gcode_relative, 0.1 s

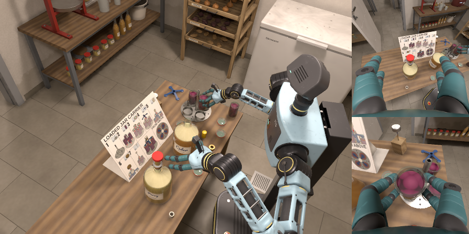R 410 -411 928, 75 -19 -63, -24 -97 0, 47, tips 18 -31 130, 19 32 131, -19 31 131, -19 -30 130. L 471 241 1305, 63 -53 -57, -64 -77 0, 112, tips 19 66 131, 19 -66 131, -19 -66 131, -19 66 131. Base. Camera 445 841 2198, 7 -65 -76, -99 -15 4

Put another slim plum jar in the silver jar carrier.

T1 G91 G1 X-0.5 Y-0.2 Z-0.4 A0.0 B0.0 C0.0 S32.2
